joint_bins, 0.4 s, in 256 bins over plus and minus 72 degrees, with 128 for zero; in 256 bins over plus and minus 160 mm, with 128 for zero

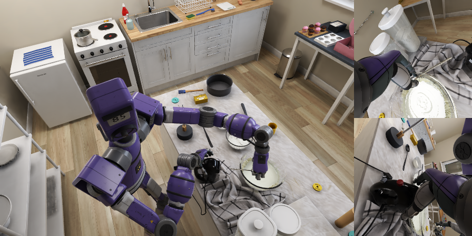R joints 65 10 -71 116 39 -72 -19, 351 167 169, 49 9 -87, -19 98 0, 96, tips 16 -10 123, 21 102 125, 4 105 125, -13 105 122. L joints 87 29 -58 52 87 -84 -60, 590 192 187, -2 15 -99, -23 96 15, 14, tips 14 -30 124, 20 -55 125, 4 -64 124, -12 -56 121. Torso joints 515. Base. Camera 494 -435 1209, -29 61 -73, 93 36 -7

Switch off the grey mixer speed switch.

125 129 126 120 127 136 123 255 128 128 128 128 128 128 128 128 128 128 128 128 119 133 128 143 124 135 136 0 128 128 128 128 128 128 128 128 128 128 128 128 128 128 128 128
